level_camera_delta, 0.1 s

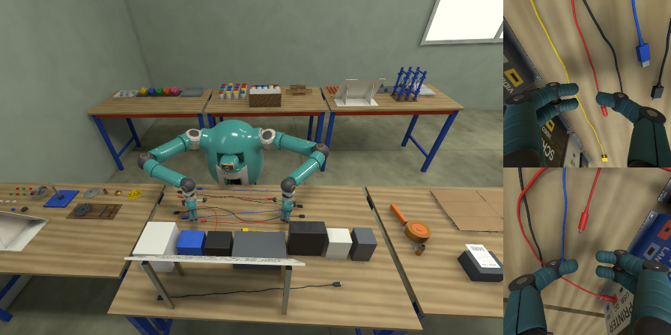R -370 1032 863, -8 100 -2, 28 1 -96, 23, tips 0 -21 129, 12 19 131, -12 19 130. L 154 1033 838, 5 100 -3, 41 0 91, 22, tips 0 20 129, 12 -19 130, -12 -19 130. Base. Camera 1966, -3 63 78, 100 4 0

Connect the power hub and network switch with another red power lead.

R509501503500517499501t500500500i500500500m500500500 L543500505500483500500t500501500i500500500m500500500 B500500500
